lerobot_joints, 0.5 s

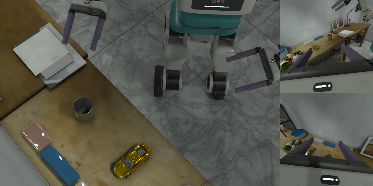R joints -28 64 83 130 -107 84 36, 393 -528 438, 89 -21 -40, -32 -92 -23, 112. L joints 35 61 -29 124 116 -48 140, 415 73 301, 20 -93 -30, -98 -21 -1, 128. Torso joints 316. Camera 1215 -263 1732, -44 -2 -90, -5 100 0
{"right_j1.pos": -28.2, "right_j2.pos": 64.3, "right_j3.pos": 82.9, "right_j4.pos": 129.9, "right_j5.pos": -107.3, "right_j6.pos": 83.8, "right_j7.pos": 36.0, "right_grip.pos": 87, "left_j1.pos": 35.1, "left_j2.pos": 60.9, "left_j3.pos": -29.4, "left_j4.pos": 123.9, "left_j5.pos": 115.6, "left_j6.pos": -48.3, "left_j7.pos": 139.6, "left_grip.pos": 100, "t1.pos": 316.3}

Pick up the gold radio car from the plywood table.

{"right_j1.pos": -35.0, "right_j2.pos": 49.5, "right_j3.pos": 66.2, "right_j4.pos": 137.8, "right_j5.pos": -123.0, "right_j6.pos": 70.2, "right_j7.pos": 36.7, "right_grip.pos": 88, "left_j1.pos": 34.8, "left_j2.pos": 60.9, "left_j3.pos": -29.4, "left_j4.pos": 123.9, "left_j5.pos": 115.6, "left_j6.pos": -48.2, "left_j7.pos": 139.3, "left_grip.pos": 100, "t1.pos": 317.7}
